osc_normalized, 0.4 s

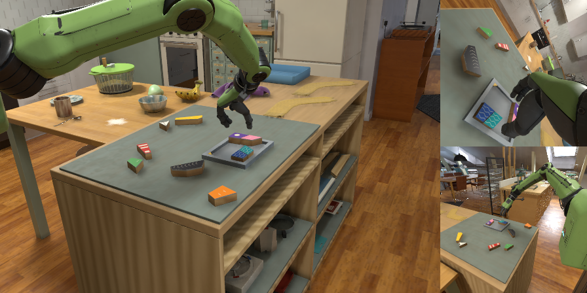R 517 -471 136, 37 -17 -91, 30 95 -6, 57, tips 15 11 125, 24 82 125, 6 83 126, -10 40 66. Base. Camera -466 -761 516, 86 30 -40, 32 -95 -3

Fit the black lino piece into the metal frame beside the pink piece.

[-0.059, 0.074, -0.049, 0.088, 0.079, -0.056, -0.03, -0.001, 0.049, 0.000, 0.000, -0.020, 0.000, 0.000, -0.025, -0.006, 0.000, 0.000, -0.007, 0.000, 0.000, 0.000]
